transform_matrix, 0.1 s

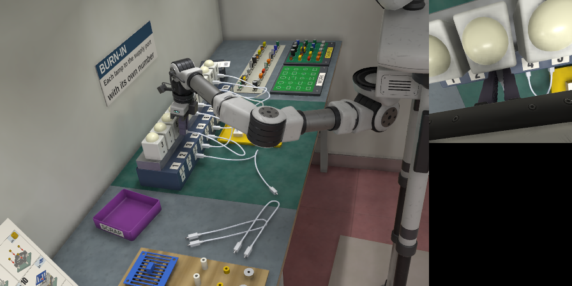R 839 62 136, 16 1 -99, 2 -100 -1, 11. Base. Camera 210 1192 926, 35 -75 -56, -93 -34 -13
matrix: 0.986 0.021 0.163 0.839 0.020 -1.000 0.011 0.062 0.163 -0.008 -0.987 0.136; gripper: 0.011
base: 0.000 0.000 0.000

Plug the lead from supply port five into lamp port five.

matrix: 0.985 0.023 0.173 0.849 0.022 -1.000 0.012 0.062 0.173 -0.008 -0.985 0.136; gripper: 0.000
